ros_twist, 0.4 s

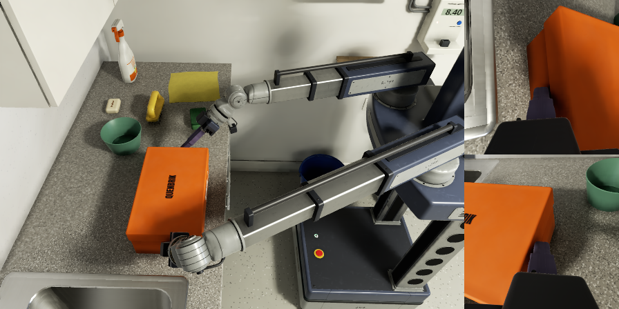R 792 68 110, 70 33 -64, 24 -94 -23, 0. L 802 407 75, 40 -47 -78, 0 -86 52, 0. Camera 620 862 945, 1 -68 -74, -100 -2 1

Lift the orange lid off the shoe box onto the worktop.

right_twist: {linear: {x: -0.001, y: -0.006, z: 0.005}, angular: {x: 0.00, y: -0.03, z: -0.01}}
right_gripper: {position: 0.000}
left_twist: {linear: {x: -0.006, y: 0.005, z: 0.006}, angular: {x: 0.42, y: -0.38, z: 0.20}}
left_gripper: {position: 0.000}
